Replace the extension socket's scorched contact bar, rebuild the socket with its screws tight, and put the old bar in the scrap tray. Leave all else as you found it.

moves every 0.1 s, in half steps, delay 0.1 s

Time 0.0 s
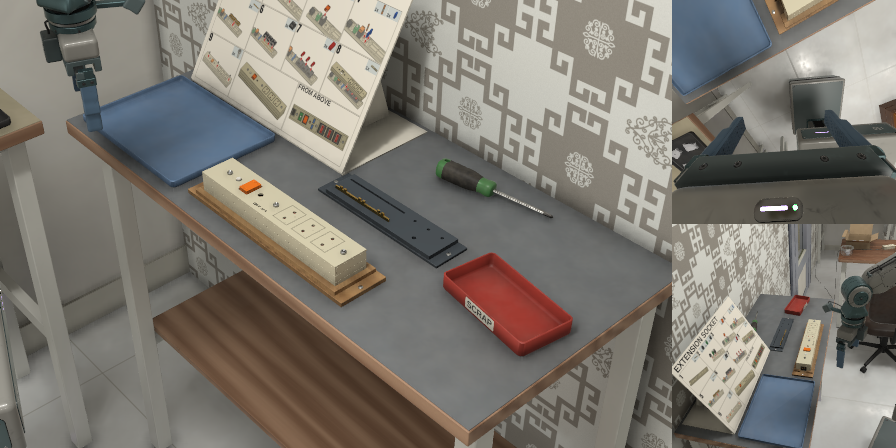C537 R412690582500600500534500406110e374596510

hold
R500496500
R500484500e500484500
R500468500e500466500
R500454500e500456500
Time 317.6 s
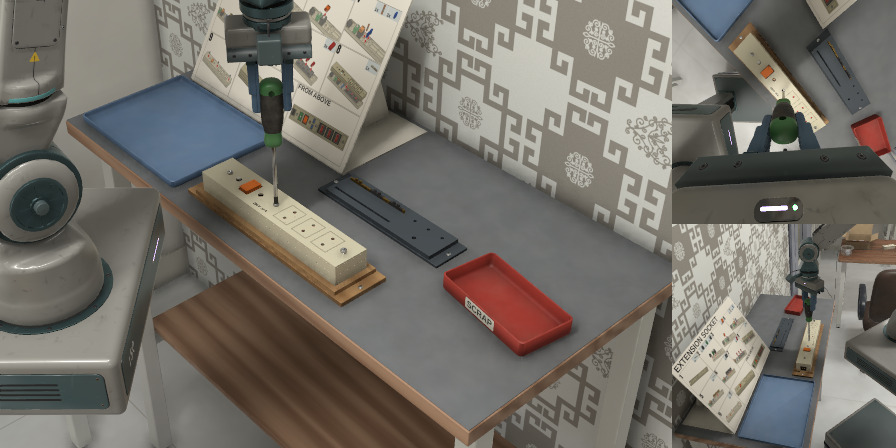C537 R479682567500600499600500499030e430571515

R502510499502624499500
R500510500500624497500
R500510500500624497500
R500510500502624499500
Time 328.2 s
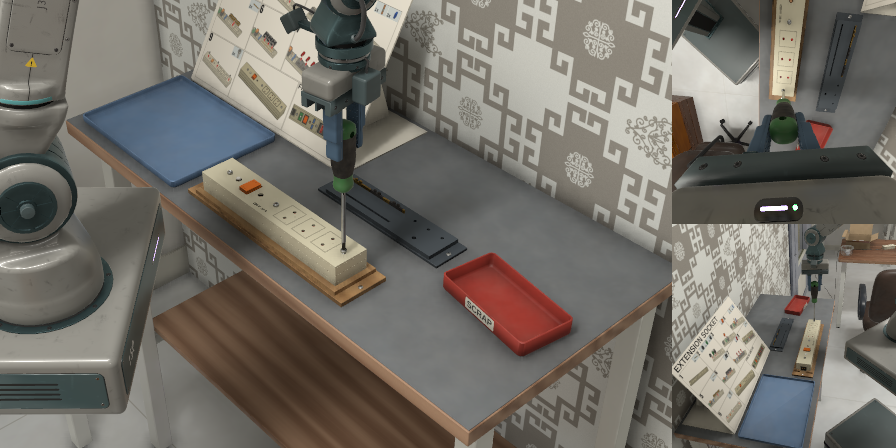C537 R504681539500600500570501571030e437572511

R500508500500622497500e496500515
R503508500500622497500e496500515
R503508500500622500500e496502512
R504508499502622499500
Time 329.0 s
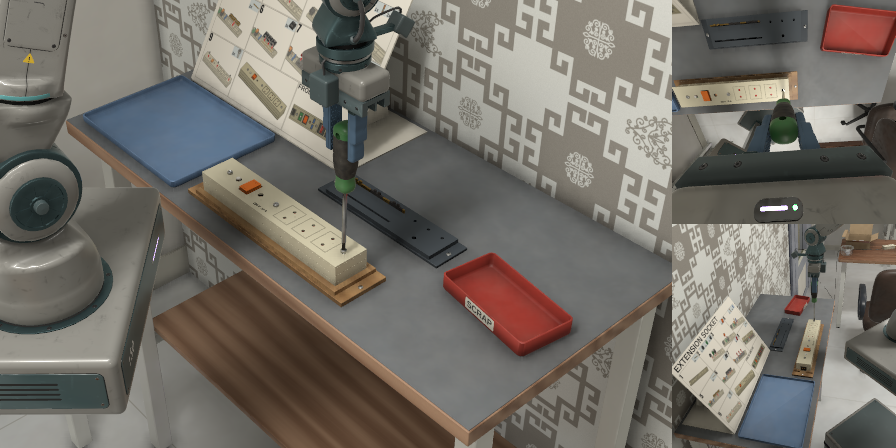C537 R504681538499600500549500413030e436573515

R502508499499622498500
R502508499500622497500
R502510499500622497500
R500510500499622498500e493500517
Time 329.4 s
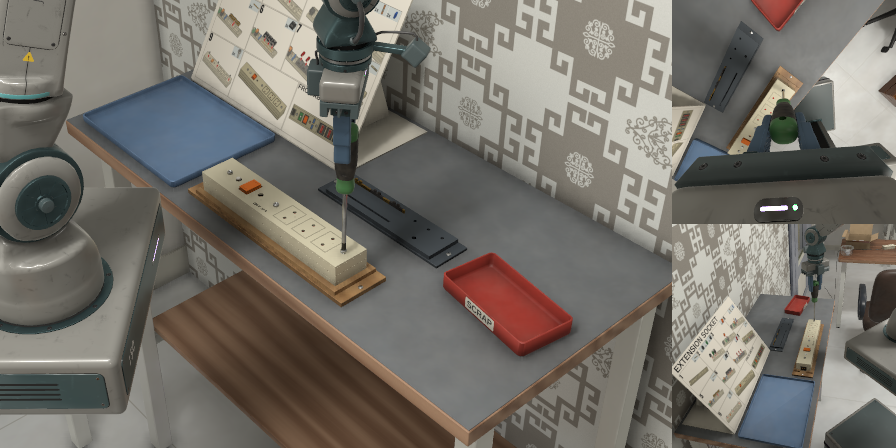C537 R504681538499600500475500403030e435573516

R501510502499622498500
R501510502499622498500
R500510500499622498500
R500510500499622498500
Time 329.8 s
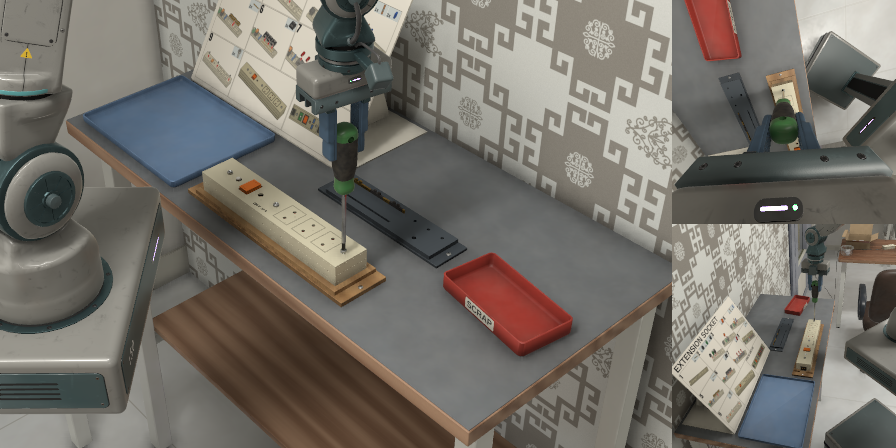C537 R504681538499600500410499456030e434573519

R500510503497622500500
R500510503497614500500
R500510500499574498500
R500510500500530500500
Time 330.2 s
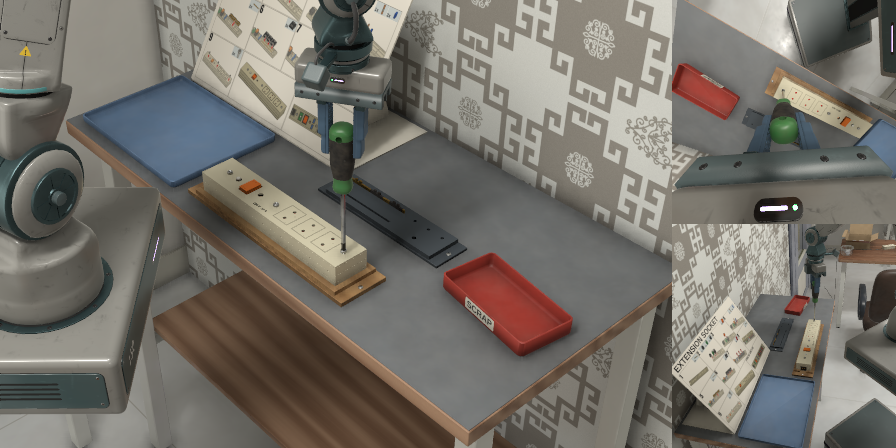C537 R504681538499600500406499535030e433573521

hold
R500510500500502500500
hold
hold
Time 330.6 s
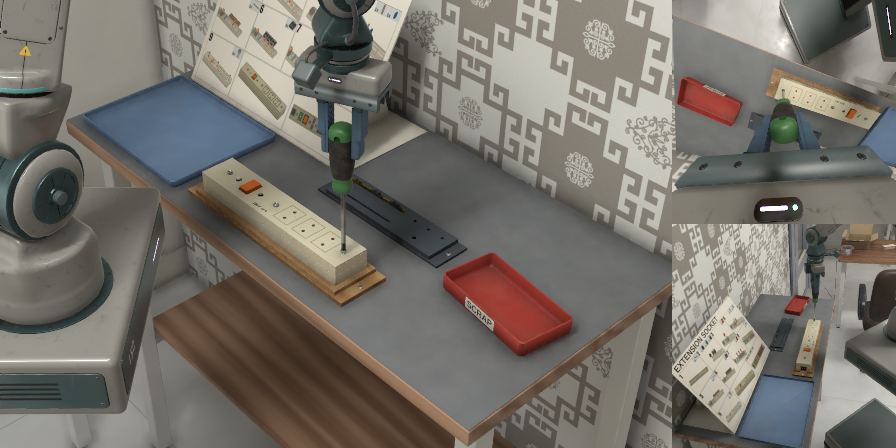C537 R503681538500600500409500541030e433573521

R500498500
R500490500500492500500
R500488500500452500500
R500492497502408499500
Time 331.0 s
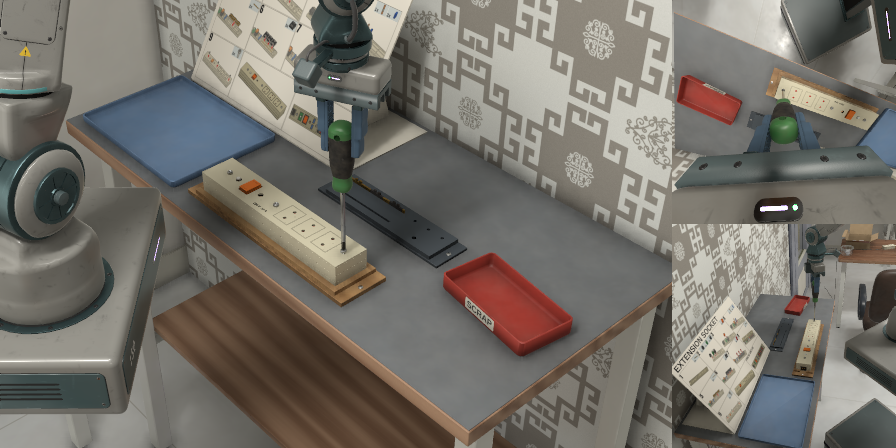C537 R503680538500600500407500536030e432573520

R502498496502384499500
R502498496500380500500
R502498499500380500500
R503500500502380499500
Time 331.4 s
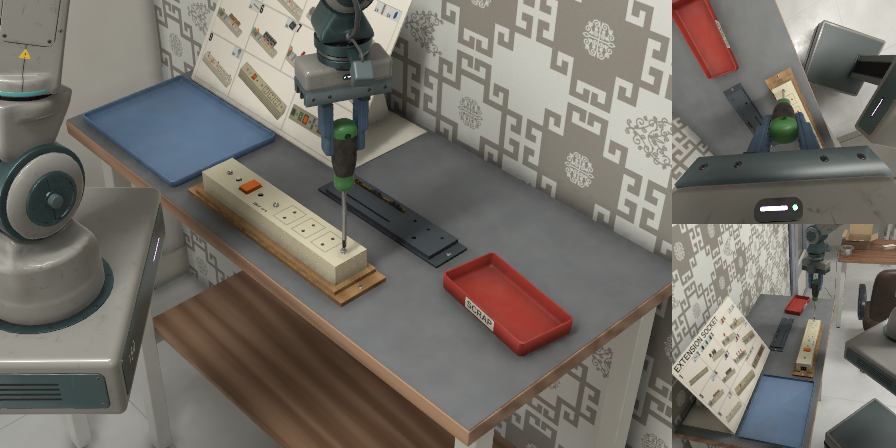C537 R504680538499600500415499447030e433572517

R502500499502380499500
R502500499500380500500
R502498499499378498500
R503500500502378499500
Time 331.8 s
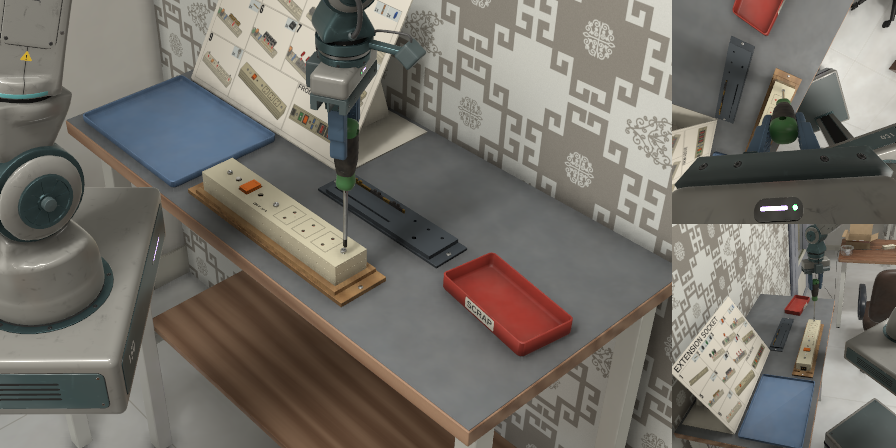C537 R504680538500600500475500403030e434572516

R503500500502380499500
R503500500500380500500
R501498502500380500500e501500502
R501500502500378500500
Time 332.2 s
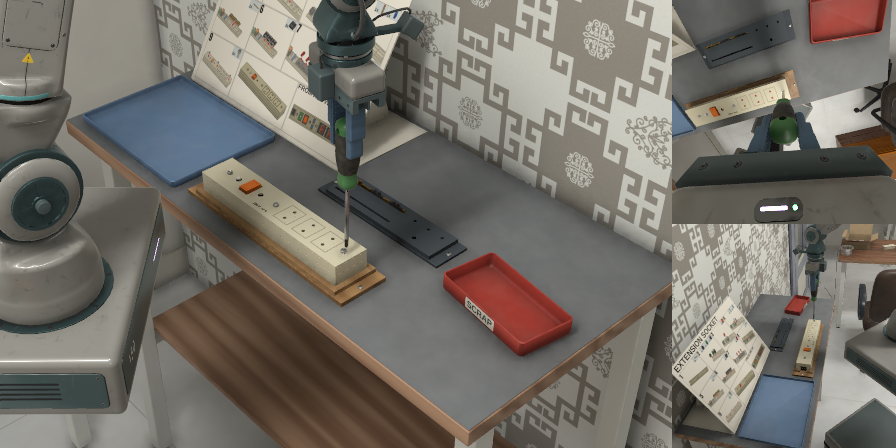C537 R505680538500600500566500425030e435572514

R500500503502378499500
R501500502502380499500
R500498503502380499500
R500498503499380498500
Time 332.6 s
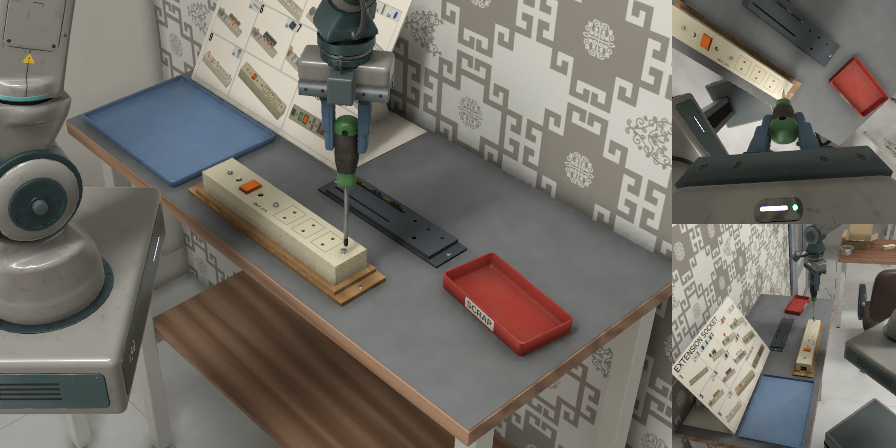C537 R505680538500600500600500492030e435572513

R498500501499380498500
R497500500500378500500
R496502501500378500500
R496506501502388499500
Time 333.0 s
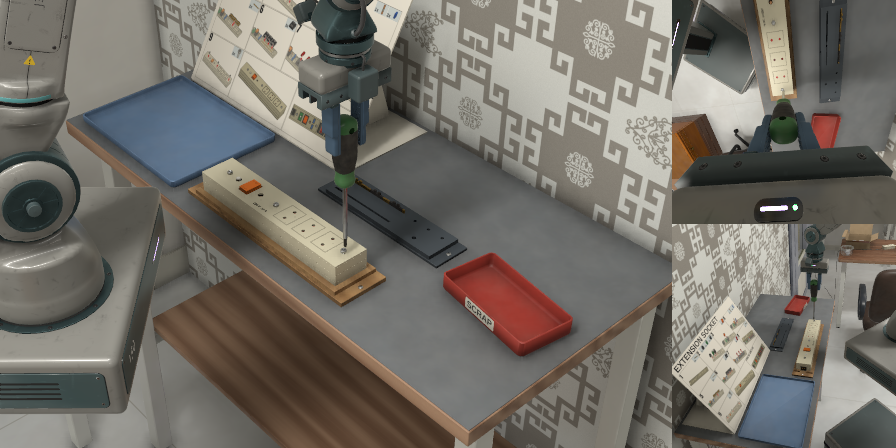C537 R504680539500600500570500571030e436572512

R498512501502428499500
R500514500500480500500
R503510500500544500500
R503508500500592500500
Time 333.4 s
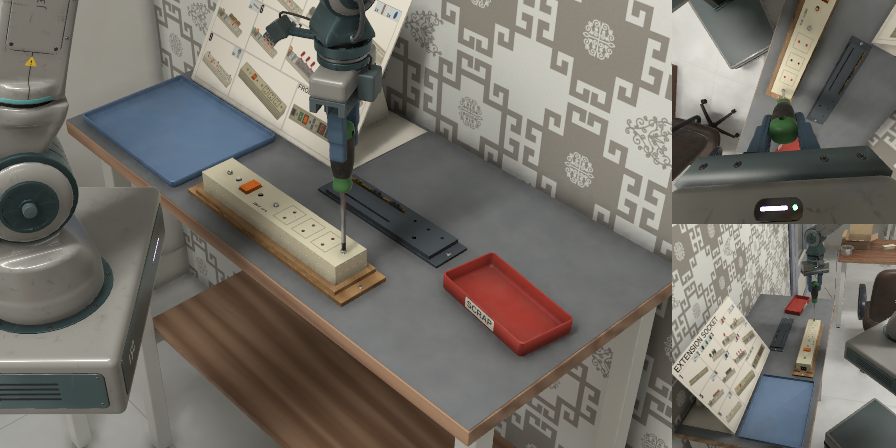C537 R504681539500600500546500589030e437572511

R504508499502616499500
R504508499502622499500
R504508499502624499500
R503508500499624498500e496502515
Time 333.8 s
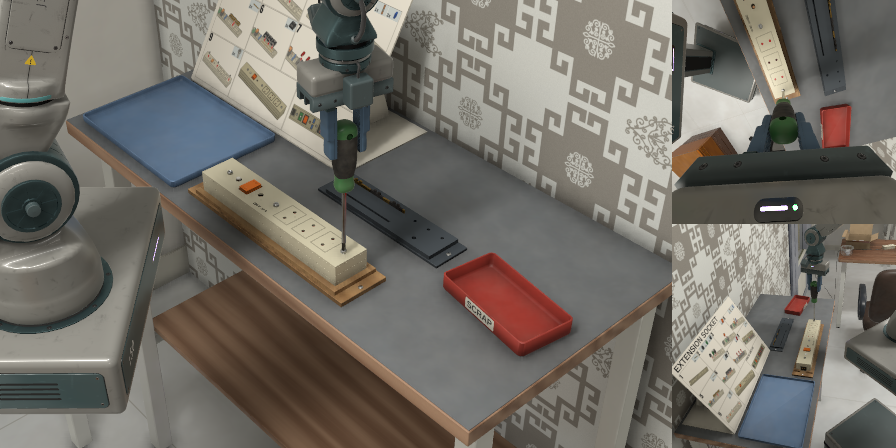C537 R504681538499600500594501535030e437572512

R503508500500624497500e494502516
R502508499500624497500
R503508498500624497500
R503508498500624497500
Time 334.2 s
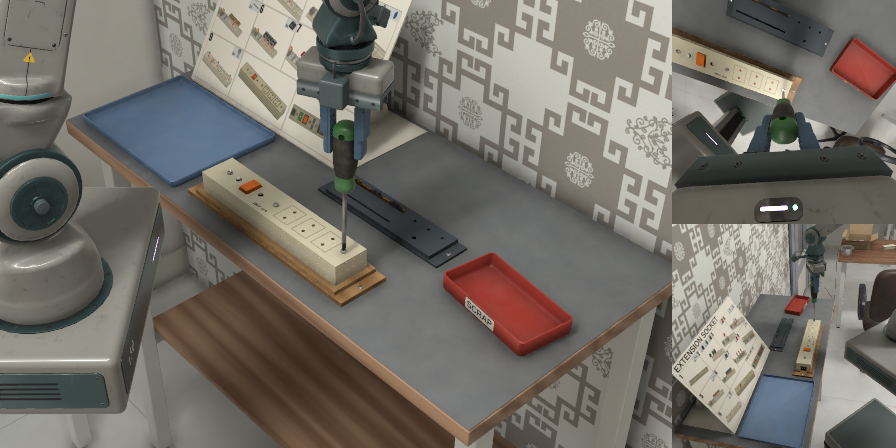C537 R504681538499600499587500451030e436572515

R502508499500622497500
R502508499500622497500
R502508499499624498500
R502508499499624498500
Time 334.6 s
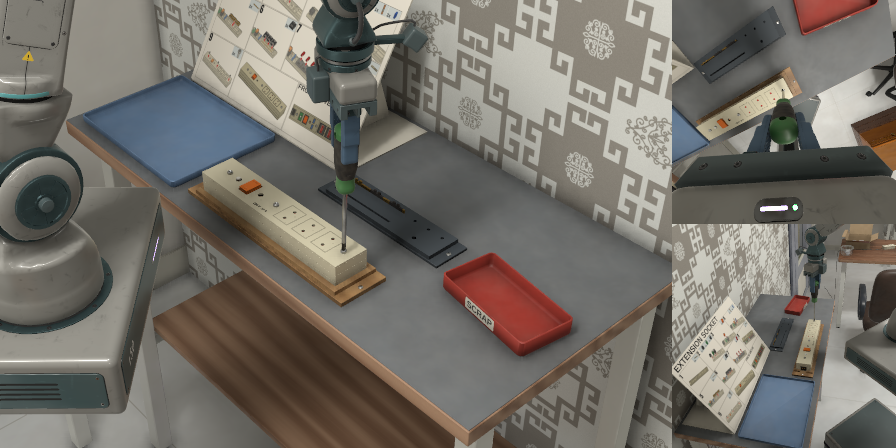C537 R504681538499600500519500402030e435572516

R500508500499624498500e493502517
R500508500499624498500
R498508501499624498500
R498508501499624498500
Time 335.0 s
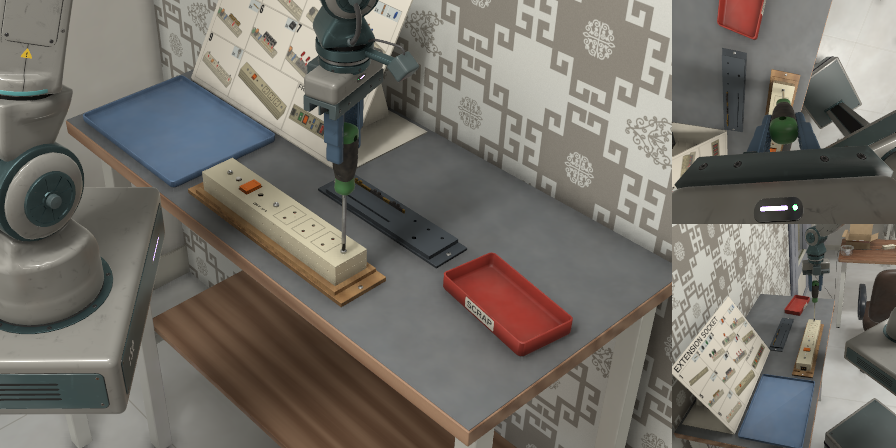C537 R504681538499600500437499422030e434573519

R498510501499624498500
R501510502498622501500
R501510502498622501500
R500510503498616501500e493506525
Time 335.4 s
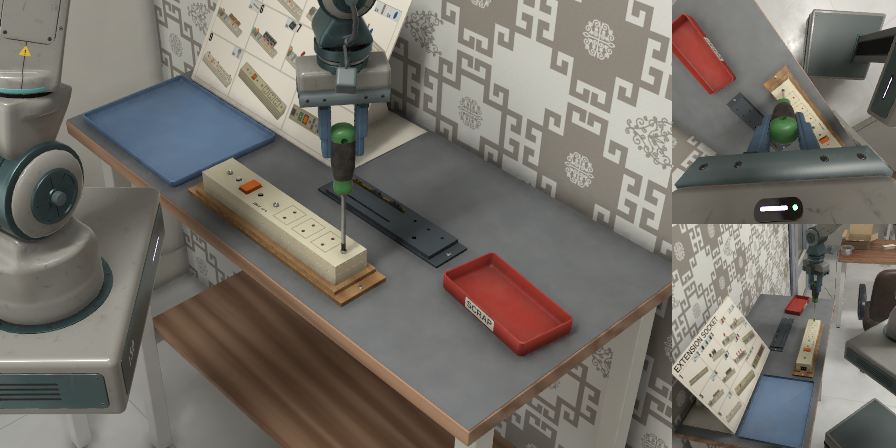C537 R504681538499600500400499509030e433573522

R498510501499576498500e493504522
Re498502514
R500510500500508500500
hold
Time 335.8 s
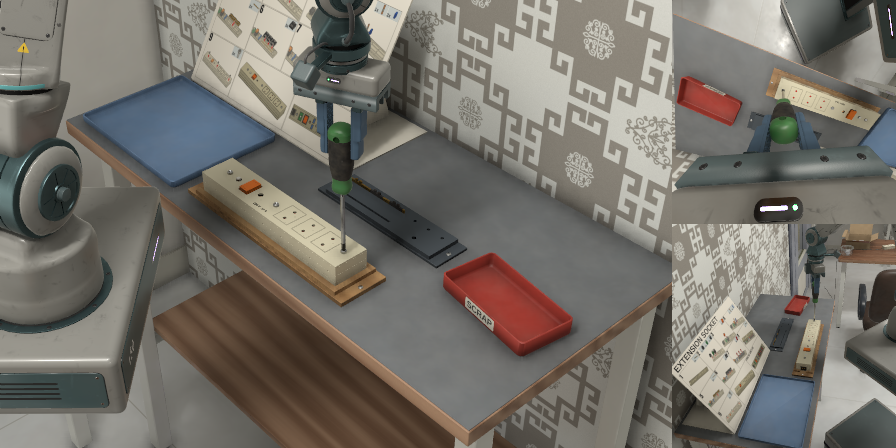C537 R503681538500600500409500541030e432573524

hold
R500498500
R500488500500492500500
R502486499500452500500
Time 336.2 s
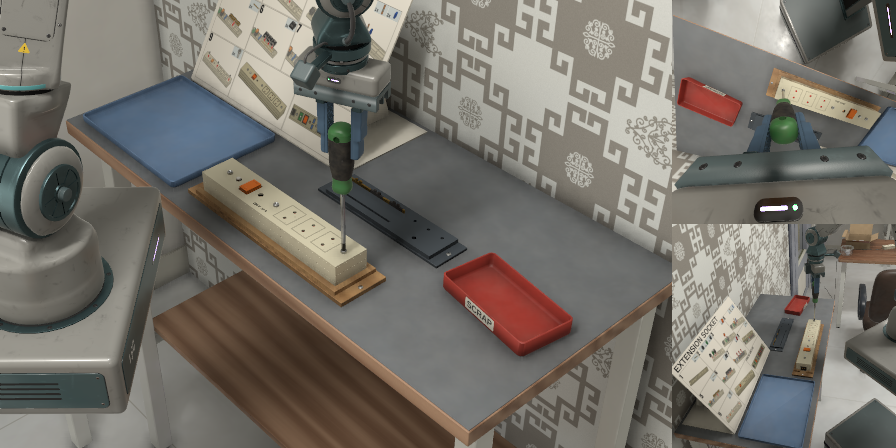C537 R503681538500600500409500541030e431573524

R500492497502408499500
R500498497502386499500
R502500496500380500500
R502498496500380500500
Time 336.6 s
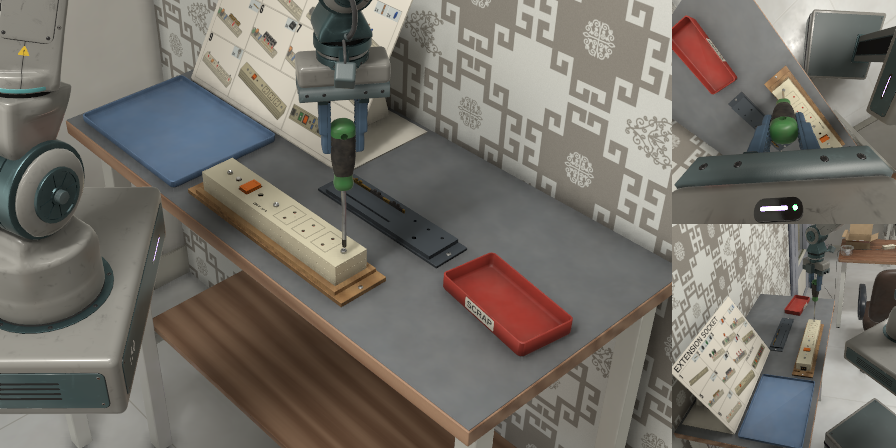C537 R504680538500600500403500477030e431572520

R503500498500380500500
R502500499502378499500
R503500500502378499500
R503498500500380500500
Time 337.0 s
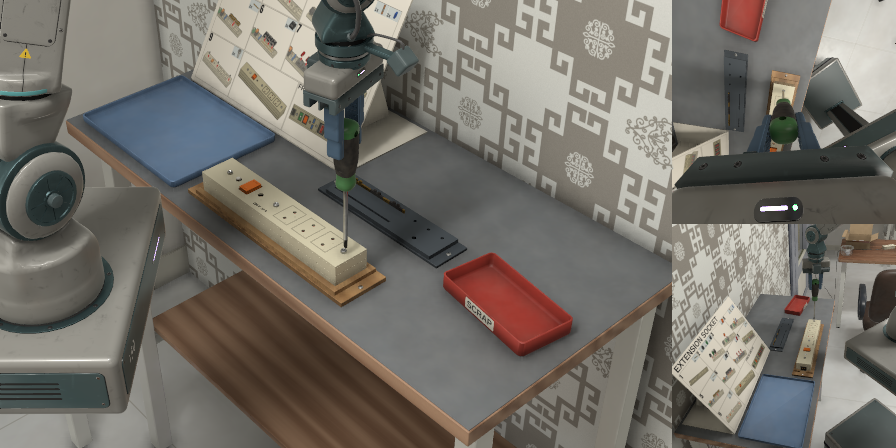C537 R504680537500600500465500406030e433572517

R503498500500380500500
R503500500502380499500
R503500500502378499500
R501500502500378500500
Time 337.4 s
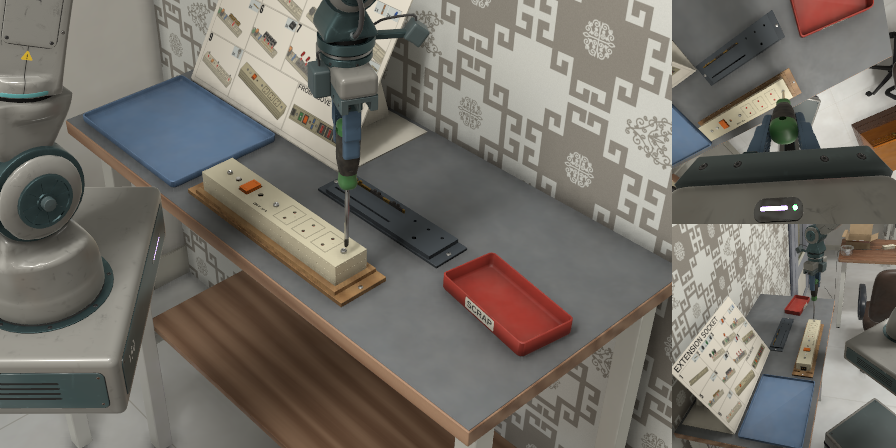C537 R505680538500600500549500413030e434572515

R501500504500380500500
R500500503502380499500
R501498502502380499500
R500498503500380497500
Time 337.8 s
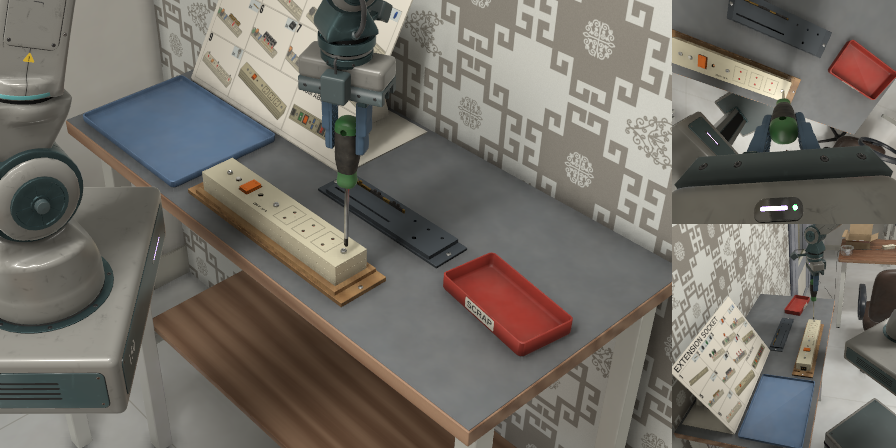C537 R505680538500600500598500481030e435572513

R500500503499378498500
R498500501500378500500e499500498
R497500500500380500500
R497502502502380499500
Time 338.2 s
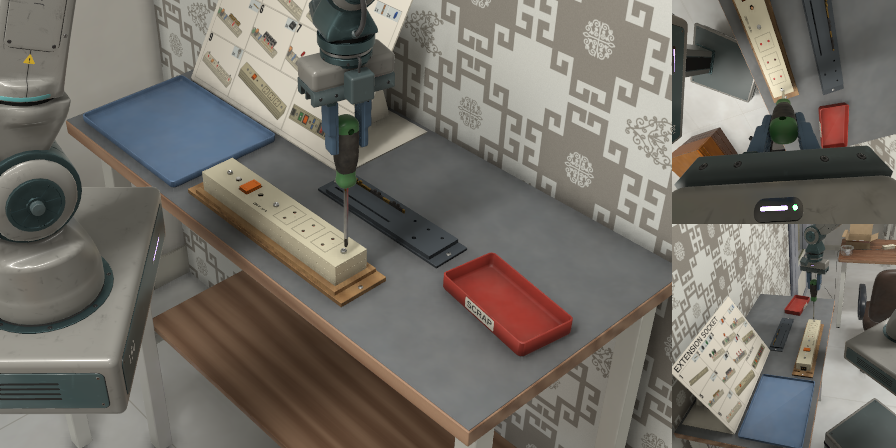C537 R505680539500600500584500554030e435572513

R496506501500388500500
R497512500500428500500
R498514501500478500500
R503510500500542500500
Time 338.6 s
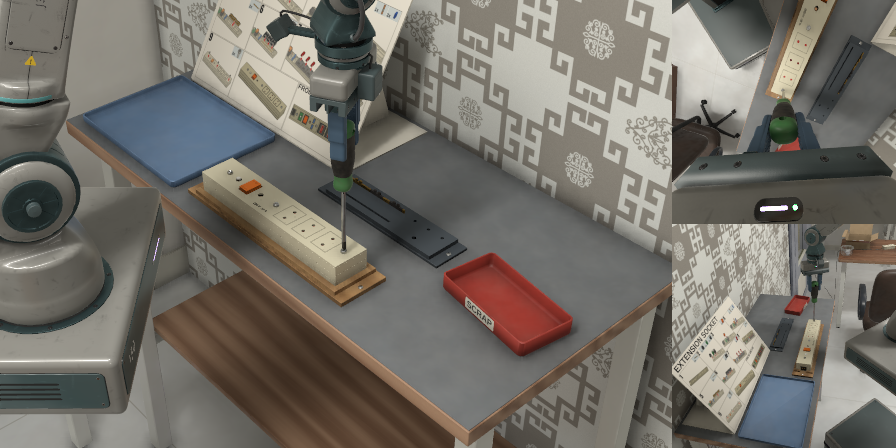C537 R504682539500600500536500593030e436572512

R504506499502592499500
R504506499502618499500
R504506499502624499500
R504506499500624497500
